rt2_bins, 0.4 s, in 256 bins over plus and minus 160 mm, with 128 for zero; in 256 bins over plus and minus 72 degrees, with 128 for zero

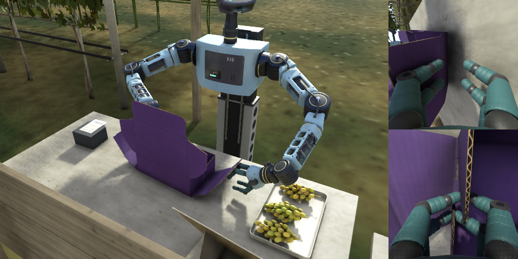R 487 -175 41, 9 0 -100, 3 100 0, 0, tips 18 6 123, 19 19 129, -19 6 125, -19 -7 124. L 496 238 64, -8 -83 -56, 5 56 -83, 30, tips 18 23 131, 19 -23 131, -19 -23 131, -19 23 132. Base. Camera 1341 543 856, -73 -42 -53, -49 87 -1

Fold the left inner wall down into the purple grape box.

0 128 128 128 128 128 128 255 128 128 128 128 128 128 128 128 128 128 128 128 124 93 147 128 128 128 186 128 128 128 128 128 128 128 128 128 128 128 128 128 128 128
